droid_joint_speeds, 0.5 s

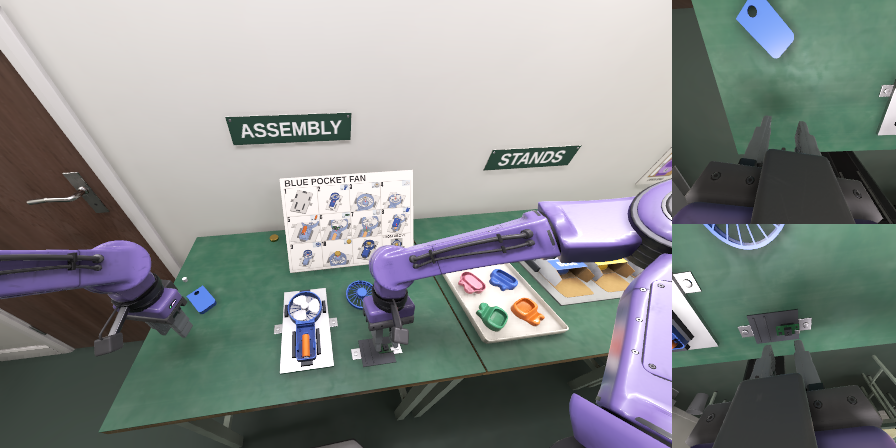R joints 136 39 40 129 -35 -75 80, 333 -158 63, -24 0 -97, 3 -100 -1, 30. L joints 164 21 -2 123 -16 -50 13, 416 300 103, 0 0 -100, -26 -97 0, 36. Torso joints 669. Base. Camera 134 -14 595, 76 -12 -64, -15 -99 0

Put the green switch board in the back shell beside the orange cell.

[0.00, 0.00, -0.01, 0.00, -0.01, 0.02, 0.00, 0.68, 0.00, 0.00, 0.00, 0.00, 0.00, 0.00, 0.00, 0.62, 0.000, 0.000, 0.000, 0.000]
